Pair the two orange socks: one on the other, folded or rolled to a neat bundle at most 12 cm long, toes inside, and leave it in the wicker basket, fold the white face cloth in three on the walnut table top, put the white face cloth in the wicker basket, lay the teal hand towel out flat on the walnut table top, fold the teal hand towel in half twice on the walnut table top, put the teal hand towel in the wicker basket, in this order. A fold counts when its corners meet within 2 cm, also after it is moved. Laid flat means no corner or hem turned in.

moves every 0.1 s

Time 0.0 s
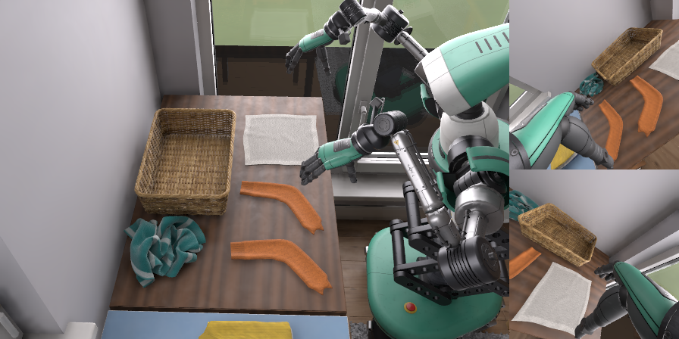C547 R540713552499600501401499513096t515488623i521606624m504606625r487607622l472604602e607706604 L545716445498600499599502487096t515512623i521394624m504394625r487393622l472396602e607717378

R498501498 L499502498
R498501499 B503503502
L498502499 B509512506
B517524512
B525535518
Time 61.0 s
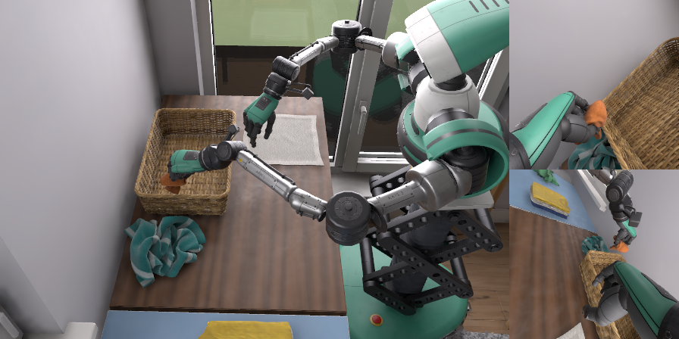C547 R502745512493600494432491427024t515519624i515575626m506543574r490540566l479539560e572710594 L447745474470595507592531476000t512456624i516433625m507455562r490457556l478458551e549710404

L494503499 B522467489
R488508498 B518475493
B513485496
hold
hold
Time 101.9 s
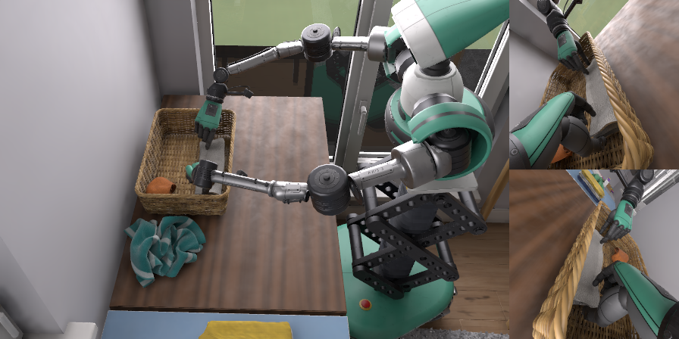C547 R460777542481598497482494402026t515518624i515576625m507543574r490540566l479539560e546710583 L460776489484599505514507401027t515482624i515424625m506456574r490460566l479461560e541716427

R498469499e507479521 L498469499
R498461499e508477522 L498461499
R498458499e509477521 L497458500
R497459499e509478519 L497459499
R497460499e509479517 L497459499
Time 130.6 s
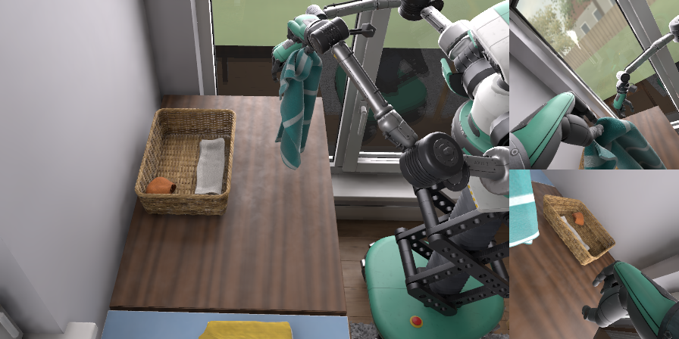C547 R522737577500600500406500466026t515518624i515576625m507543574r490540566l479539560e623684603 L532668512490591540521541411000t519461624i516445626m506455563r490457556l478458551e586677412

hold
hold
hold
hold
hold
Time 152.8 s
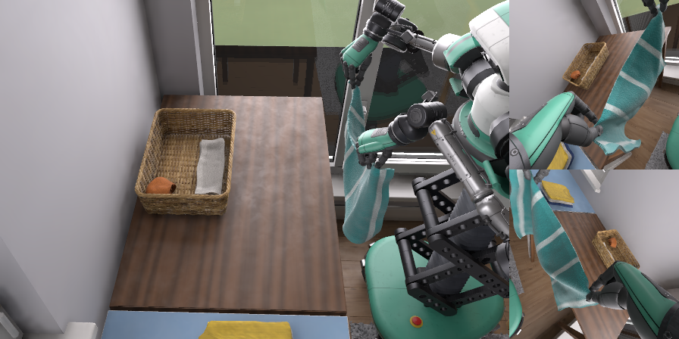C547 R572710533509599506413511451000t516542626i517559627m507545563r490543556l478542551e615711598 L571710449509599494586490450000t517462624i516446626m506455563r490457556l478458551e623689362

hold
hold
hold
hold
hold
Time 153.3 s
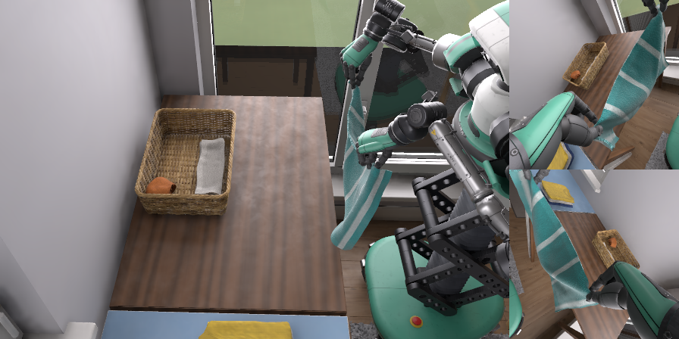C547 R572710533509599506413511451000t516542626i517559627m507545563r490543556l478542551e615711598 L571710449509599494586490450000t517462624i516446626m506455563r490457556l478458551e623689362

hold
hold
hold
hold
hold
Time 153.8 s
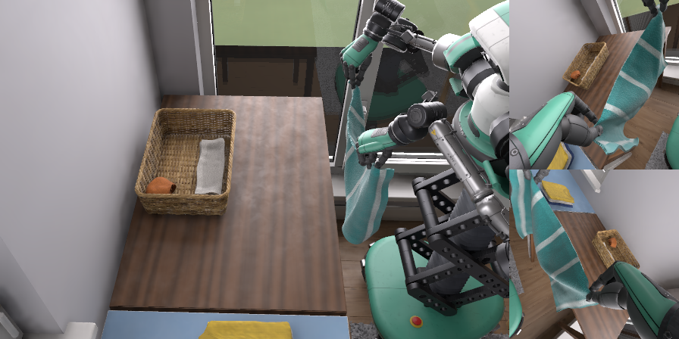C547 R572710533509599506413511451000t516542626i517559627m507545563r490543556l478542551e615711598 L571710449509599494586490450000t517462624i516446626m506455563r490457556l478458551e623689362

hold
hold
R497506498 L499507499501503500500
R497513498 L499515499501506500500
R497523498 L498525498501511500500
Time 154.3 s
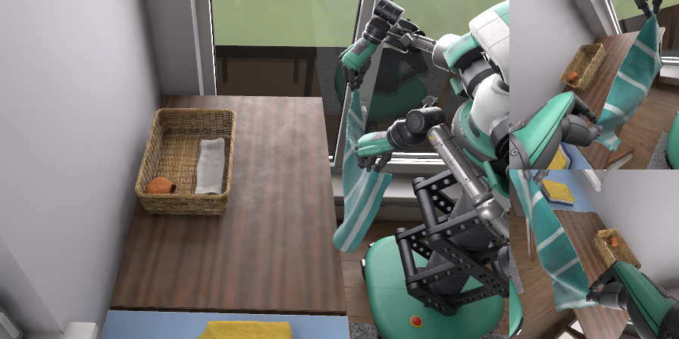C547 R572714533509599506413511451000t516542626i517559627m507545563r490543556l478542551e616712598 L571714449508600495582490444000t517462624i516446626m506455563r490457556l478458551e624690361

R496531498499500500500 L498532498502515500500
R496537498 L498538498503517500500
R497539498 L498540498503518501500
R497540498 L499540498503519501500
R496540498499501500500 L499540498503519501500
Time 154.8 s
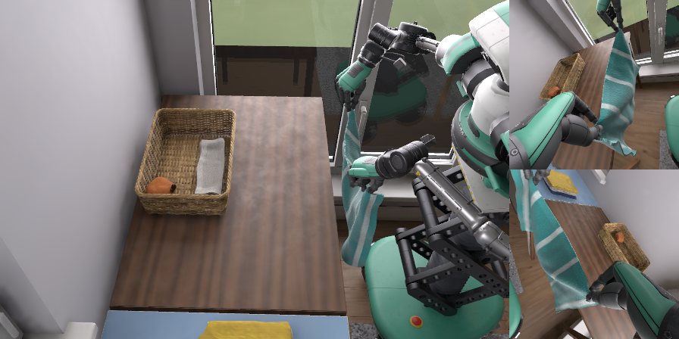C547 R572734533509599505413510451000t516542626i517559627m507545563r490543556l478542551e626717603 L571734449505600497560494420000t518462624i516446626m506455563r490457556l478458551e630697359

R495540498 L498541498503519501500e495505502
R494539497 L496540498503518501500
R488538498499501501500 L489537498502514501500
R481535499498503503500 L482535498501510502500
R473532500498504504500 L474532498501505503500
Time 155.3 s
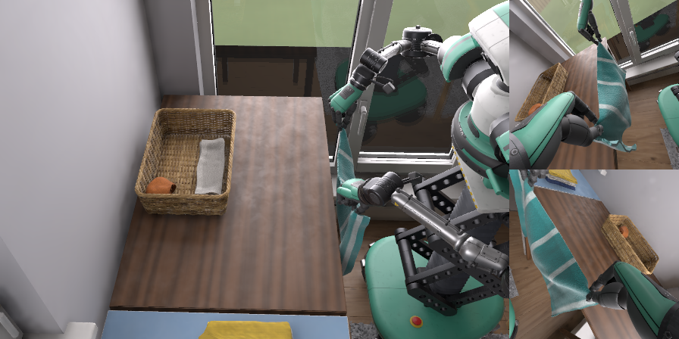C547 R567753533507600503412507453000t516542626i517559627m507545563r490543556l478542551e633722604 L566753449502600500538499408000t518462624i516446626m506455563r490457556l478458551e628701360

R467530500498505505500 L467530499501502504500
R463529500498506506500 L463529499500500505500
R461528501497506507500 L462528499500499505500
R460527501497506507500 L461526499500498505500
R459525501498506506500 L460524499500497506500
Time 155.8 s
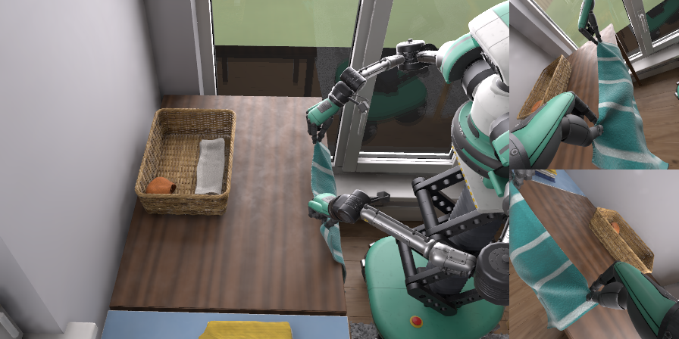C547 R547767533496600498408496462000t516542626i517559627m507545563r490543556l478542551e630731599 L546767449494600500539503408000t518462624i516446626m506455563r490457556l478458551e617707365

R456521501498506506500 L456520499500497507500e478505517
R453517501498506507500 L453517499501496508500e478504518
R451514501498506507500 L451514499501495508500
R450513501498506507500 L451513499501495508500
R448511501498506507500 L449511499501494509500
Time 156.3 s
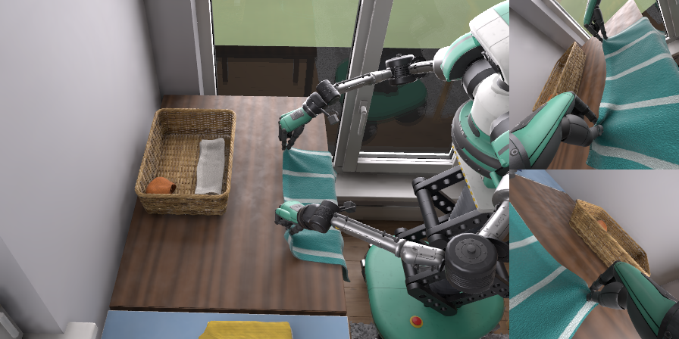C547 R522775533485599495405485472000t516543626i517559627m507545563r490543556l478542551e621739588 L521775449480598501546510412000t518462624i516446626m506455563r490457556l478458551e606713375

R449511501498506508500 L449511499501494509500
R450511501498507509500e489504487 L449512498501494510500
R452511500498507510500 L450511498501494511500
R454510500498507512500 L453511498502494511500
R459510500498507513500 L458510498502495510500
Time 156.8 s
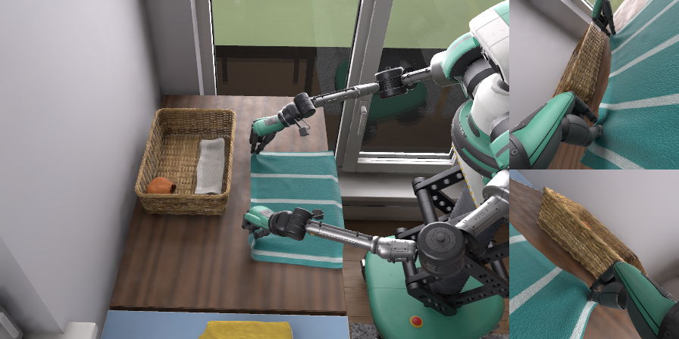C547 R497780534468595494407468484000t516543626i517559628m507545563r490543556l478542551e611743574 L497780449463593500553521418000t518462624i516446626m506455563r490457556l478458551e597720388

R469507500498506511500i505468486 L467508498501496508500
R479505500499504507500 L475506498501497506500
R488502499500502504500 L485504497
L491503497
L494502496500500501500
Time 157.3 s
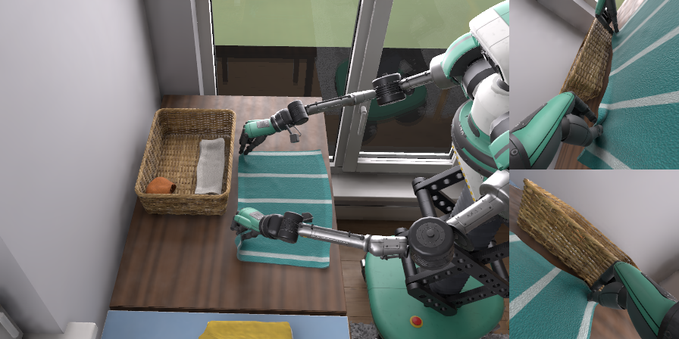C547 R490781534460591495409460488000t515543625i515560627m507545563r490543556l478542551e608745567 L489781449457590500554526420000t518462624i516446626m506455563r490457556l478458551e595724395

R498502499 L495503497
hold
hold
hold
Le496489499
L495504498
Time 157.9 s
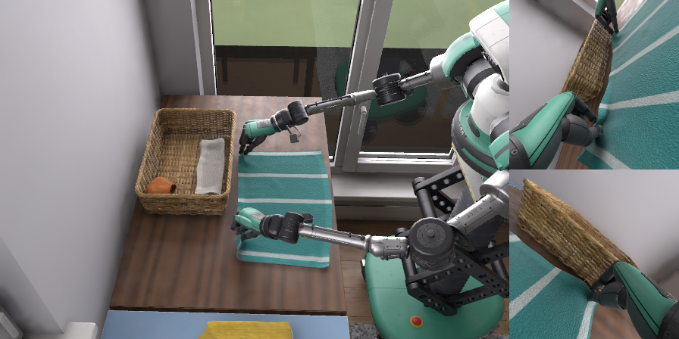C547 R490781534460591495409459488000t515543625i515560627m507545563r490543556l478542551e608745567 L490781449456590500554526420000t518462624i516446626m506455563r490457556l478458551e595724394

hold
hold
hold
Rt503527489i506468487 L493503497t500478491
Rt502516494i504478492m500500502r500499502l500499501 L492504496t499487495i503514494m500500502r500501502l500501501
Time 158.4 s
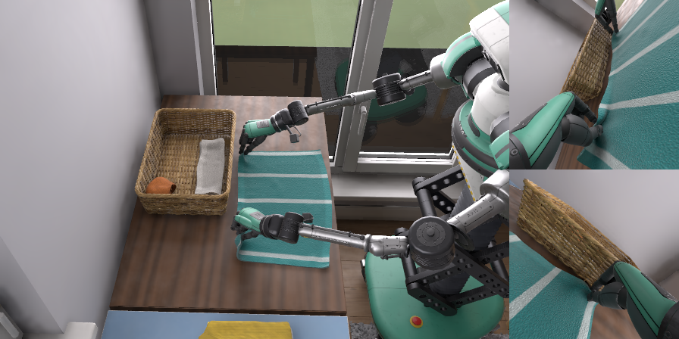C547 R490781534460591495409459488000t515543626i515560627m507545563r490543556l478542551e608745567 L489781449456590500554526420000t518462624i516446626m506455563r490457556l478458551e595724394

Rt501495499i501498498m500499507r500498505l501498506 L491505494499499500500t498504499i500495499m500501504r500500504l501501503
R498501500t500480499i499512499m500499506r501496507l501498505 L490506493t497517500i498481500m500503508r500502507l501502507
R499499500t500481499i498518499m500499508r500498508l501499507 L488505493500499500500t497519500i498481499m500501509l501501505
R500498499t500478498i499516498m500499504r500499505 L486505491500498500500t498517501i498483500l500501503
R500497499t500490499i500506498m500499504r500501503 L483504490499498501500t499507500i499495500r500500502l500500502
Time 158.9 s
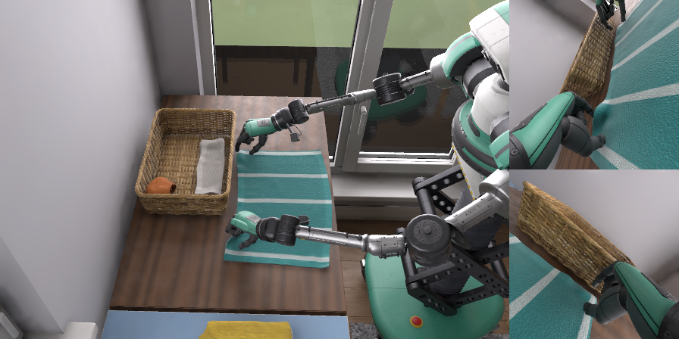C547 R490780534460591495409459488022t515522624i515575625m507543572r490540565l479539559e608745568 L486782446456590498556526421025t515480624i515425625m507457573r490459563l479461557e594724397

R500496500t500496500i500499499m500500502l500500501 L481504489499498501500t500501500m500500502r500500502
R501494500r500500501 L480503489499498501500i500502500r500500502
R502494500 L481501489498498501500l500500502
R504491501 L484494490498497500500r500501501
R506486501 L488485490499495498500
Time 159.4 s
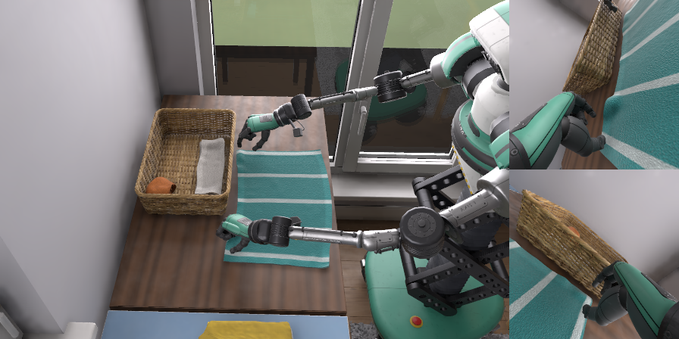C547 R493775535460591495409459488023t515520624i515573625m507543574r490540566l478539559e610744570 L480779442455589494559524423024t515480624i515426625m507457574r490460566l478461560e591724402

R509483502500500499500 L494479490499494496500
R512483503500500498500 L501478489500492495500
R515487503500500495500 L511482488502490494500
R518491504501500493500 L521487487505487492500e511471466
R520493505501500491500 L528491486507485491500e515475465
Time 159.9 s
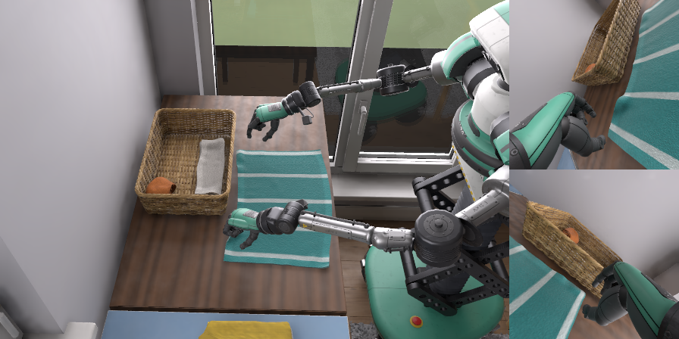C547 R502767537466594496407466488023t515520624i515573625m507543574r490540566l478539559e613742577 L489769437466594489575520436024t515480624i515426625m507457574r490460566l478461560e594712390

R521494505501500490500 L531492486507484491500
R520494505501500490500e514488525 L532492487507484490500
R520494506501500490500 L531491487507484490500
R520494506501500490500 L532492486507484490500
R520495505501500490500 L532492486507484491500
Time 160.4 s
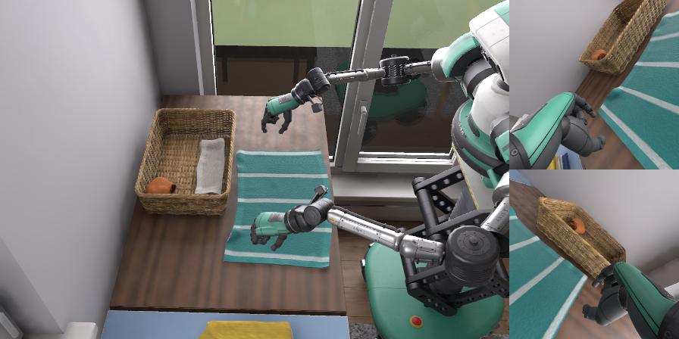C547 R514763541483599498402483488023t515520624i515573625m507543574r490540566l478539559e615738584 L508764430484599494592513463024t515480624i515426625m507457574r490460566l478461560e605707375

R520495505501500490500 L531492486507485491500
R519495505501500491500 L529493487506485491500
R514496503501500493500 L523495490505488492500
R509498502501500494500 L515497493504492494500
L506499496
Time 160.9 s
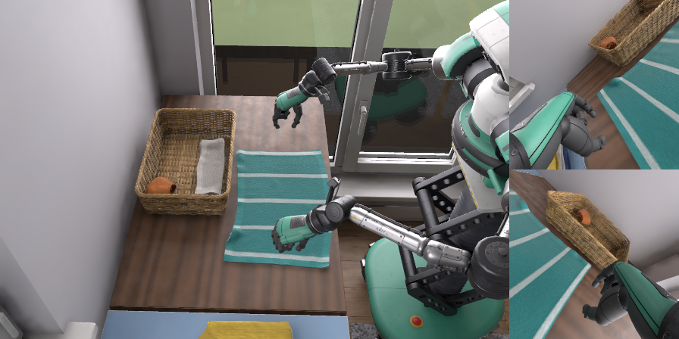C547 R524760543496600500401496487023t515520624i515573625m507543574r490540566l478539559e616735587 L522760426496600501599504484024t515480624i515426625m507457574r490460566l478461560e614705367

R499502500 Le498493501
L498502499500500499500
hold
hold
hold
L491506504t500502500i500498500
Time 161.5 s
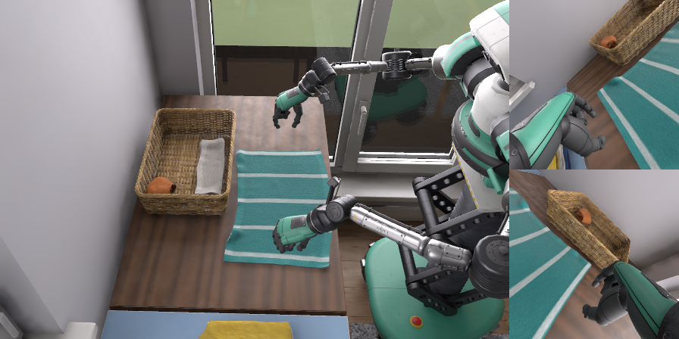C547 R524760544497600500401497487023t515520624i515573625m507543574r490540566l478539559e616734588 L522760426497600501599504484024t515480624i515426625m507457574r490460566l478461560e614704367

L483510509500500499500
L473516515
L465521519500500499500
L461523522500500498500
L460523523
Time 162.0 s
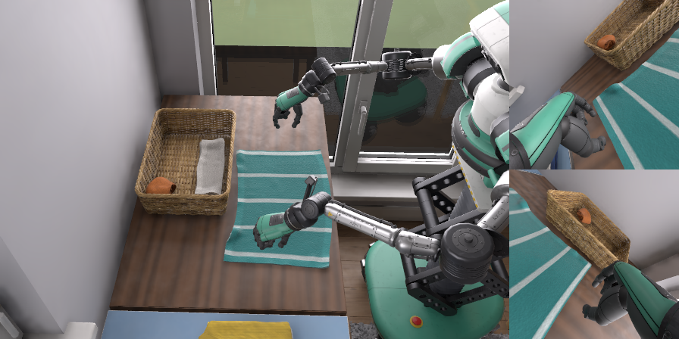C547 R523760544496600500401496487023t515520624i515573625m507543574r490540566l478539559e616734588 L508768434499600501599501485026t515482624i515425625m507457574r490460566l478461560e601708379

L462524522499500499500
L465524519
L472524513
L480523506
L486519501e493501515
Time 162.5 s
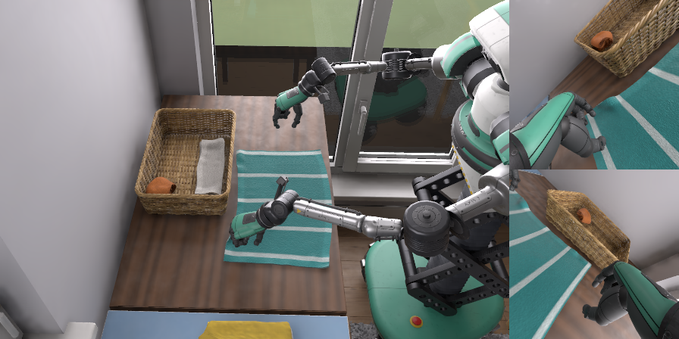C547 R523760544496600500401496487023t515520624i515573625m507543574r490540566l478539559e616734588 L493779443500600500599500485026t515482624i515425625m507457574r490460566l478461560e590715398

L491514499
L494508499
hold
hold
hold
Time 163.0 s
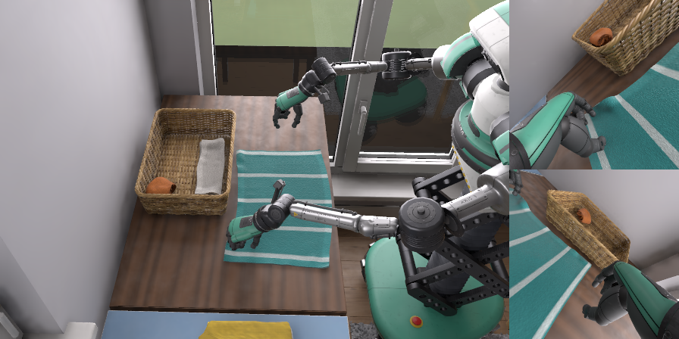C547 R524760544496600500401496487023t515520624i515573625m507543574r490540566l478539559e616735588 L491782443500600500599500485026t515482624i515425625m507457574r490460566l478461560e589716401

L497504499
L496506499
L496507499
hold
L497504499
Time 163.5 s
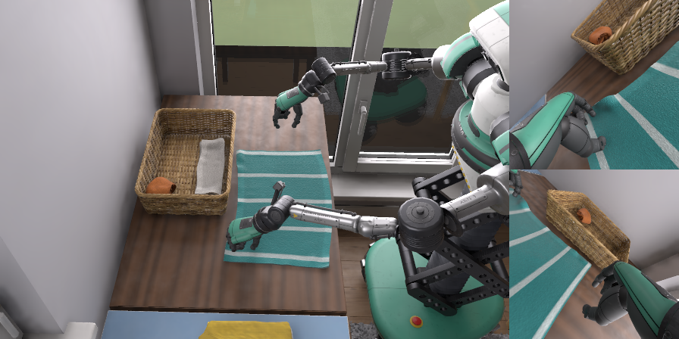C547 R523760544496600500401496487023t515520624i515573625m507543574r490540566l478539559e616735588 L491784443499600500599501485026t515482624i515425625m507457574r490460566l478461560e589717401

L497504499
L497505498500499499500
L497505496500498499500
L497505495500497500500
L498505494500497500500
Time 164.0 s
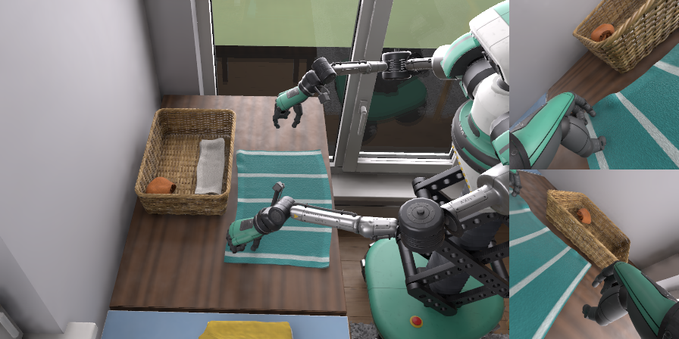C547 R524760544496600500401496487023t515520624i515573625m507543574r490540566l478539559e616735588 L491784442499600500599501488026t515482624i515425625m507457574r490460566l478461560e589717401

L498505494500497499500
L497505493500497499500
L497505494
hold
hold
hold
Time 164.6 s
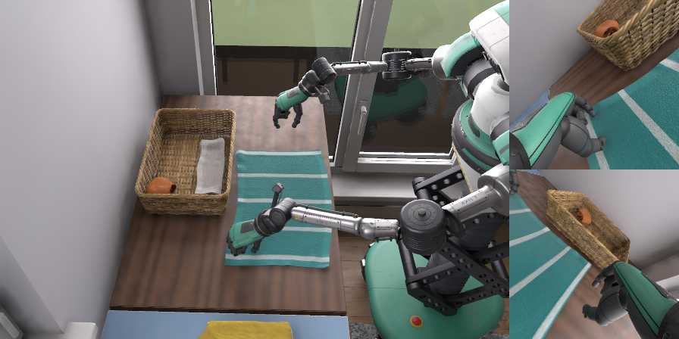C547 R524760544496600500401496487023t515520624i515573625m507543574r490540566l478539559e616735588 L492784440499600500600501491026t515482624i515425625m507457574r490460566l478461560e589717400

Rt500498500i500502500 L497501499t499501501
L498496498
R497504497500501500500 L502489497500499500500
R496507495500502500500 L508483496t500499500
R493514492500503499500 L519484492
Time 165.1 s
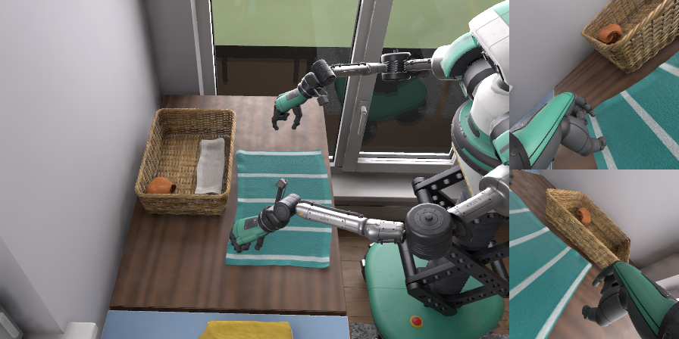C547 R523762542497600500401497489026t515518624i515575625m507543574r490540566l478539559e616735587 L495778439499600500600501492027t515482625i515424625m507457574r490460566l478461560e591714395

R490520489500505499500 L530488489500499500500
R489523486500506500500 L536492487
R489524486500506500500 L537494486501499500500e523487465
R491519489500505500500 L530496489
R493513493500504500500 L519498493
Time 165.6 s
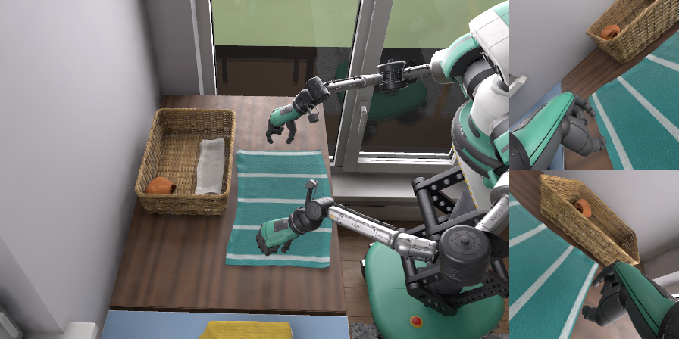C547 R518772536497600500400497499026t515518624i515575625m507543574r490540566l478539559e612740580 L513773433497600500600503494026t515482625i515424625m507457574r490460566l478461560e603710377

R496507496 L508500497
hold
hold
R498502499 L498503499500500500500
hold
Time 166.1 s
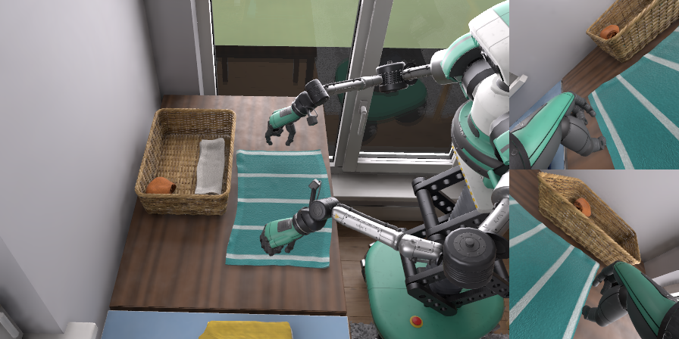C547 R518773536497600500400497500026t515518624i515575625m507543574r490540566l478539559e612741579 L515773432497600500600503494026t515482625i515424625m507457574r490460566l478461560e604709375

hold
R498503499
R498508499 L498508499
R498514499 L499513499500499499500
R499517499 L499517499
R499518499 L499518498500499500500
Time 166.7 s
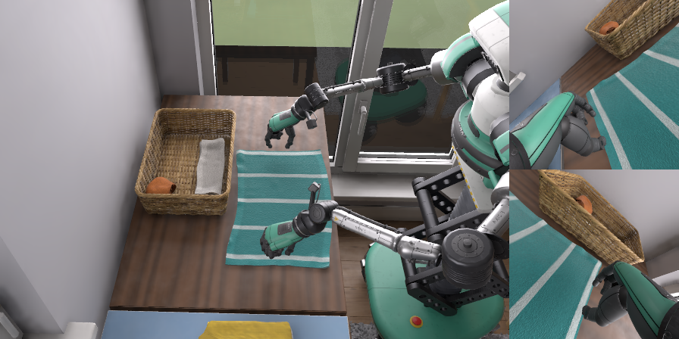C547 R518777536497600500400497500026t515518624i515575625m507543574r490540566l478539559e613742578 L515777432498600500600502495026t515482625i515424625m507457574r490460566l478461560e604711376

R499519499 L499519498
R498518498 L499518498501499500500
R499518498500500499500 L499517498501498500500
R499516499 L499516499
R498512500 L498513499
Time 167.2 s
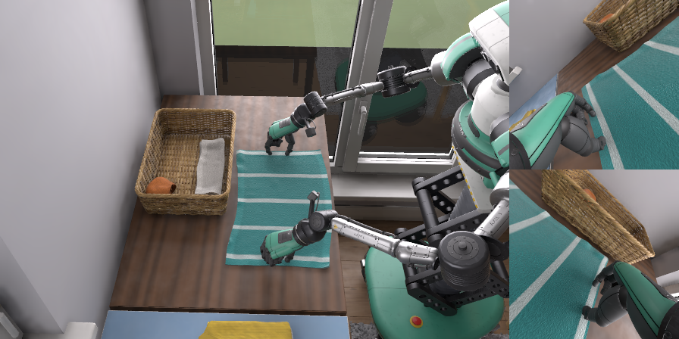C547 R518784536497600500400497500026t515518624i515575625m507543574r490540566l478539559e614744577 L515784432497600501600503498027t514482625i515424625m507457574r490460566l478461560e604714377

L498512499
R498511499 L498511499
R498510499 Lt502501500
L498510498t503501500
R498509500
